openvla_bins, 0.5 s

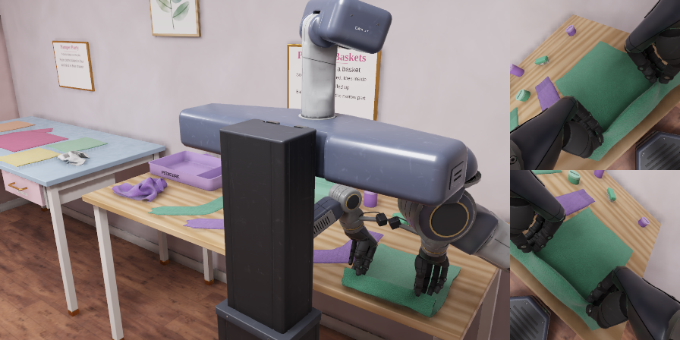R 430 314 1216, -19 98 10, 44 -1 90, 0, tips 15 33 124, 21 48 125, 4 46 125, -12 47 122, -28 49 109. L 303 285 1310, -13 99 7, -72 -5 -70, 0, tips 14 -34 124, 19 -48 125, 3 -47 124, -12 -47 122, -27 -49 109. Base. Camera 751, -2 -95 -32

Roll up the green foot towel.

137 137 144 116 125 136 0 128 128 128 128 128 128 128 128 128 128 128 128 128 128 128 137 138 144 115 125 138 0 128 128 128 128 128 128 128 128 128 128 128 128 128 128 128 128 128 128
